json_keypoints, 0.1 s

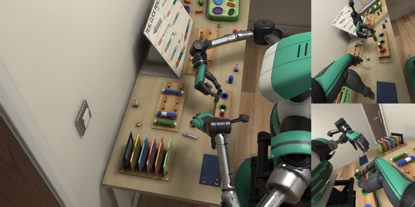R 375 -129 123, -80 43 -43, 46 89 2, 7, tips 16 30 124, 16 59 126, 6 45 64, -10 42 57, -22 42 51. L 389 85 137, 0 0 -100, -49 87 0, 96, tips 15 12 123, 21 -106 124, 4 -106 125, -13 -107 122, -28 -104 102. Base. Camera 352 859 1298, 18 -60 -78, -98 -21 -6
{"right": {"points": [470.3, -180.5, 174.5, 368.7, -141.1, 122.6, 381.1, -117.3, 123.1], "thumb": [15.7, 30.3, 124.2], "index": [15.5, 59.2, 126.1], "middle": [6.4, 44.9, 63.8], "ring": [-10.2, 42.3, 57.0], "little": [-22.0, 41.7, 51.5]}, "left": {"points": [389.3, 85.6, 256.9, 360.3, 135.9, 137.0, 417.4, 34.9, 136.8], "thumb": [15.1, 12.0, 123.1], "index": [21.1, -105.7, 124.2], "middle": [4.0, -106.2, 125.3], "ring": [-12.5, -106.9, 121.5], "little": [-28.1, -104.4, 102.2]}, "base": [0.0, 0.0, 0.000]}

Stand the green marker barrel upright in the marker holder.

{"right": {"points": [457.2, -183.1, 156.4, 352.6, -135.9, 119.8, 362.4, -118.5, 119.7], "thumb": [16.0, 38.5, 122.1], "index": [16.7, 50.7, 122.9], "middle": [6.4, 44.9, 64.0], "ring": [-10.3, 42.4, 57.1], "little": [-21.4, 41.4, 51.3]}, "left": {"points": [389.3, 85.7, 256.6, 360.2, 136.1, 136.7, 417.4, 35.1, 136.5]}}
